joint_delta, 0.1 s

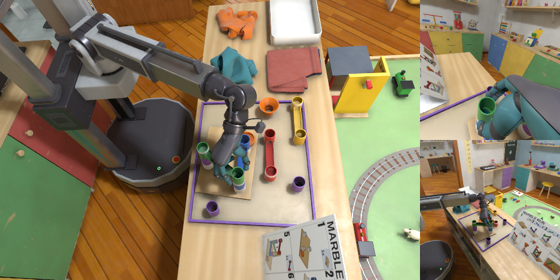R joints 35 96 190 -41 -86 119, 571 -528 904, 30 -34 -89, -81 -58 -5, 50, tips 15 15 122, 24 80 123, 6 80 123, -9 31 78, -18 32 69. Torso joints 515. Base. Camera 607 -832 1662, -13 48 -87, 99 3 -14

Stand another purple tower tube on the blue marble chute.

R501508501501496492500t500500500i500500500m500500500l500500500
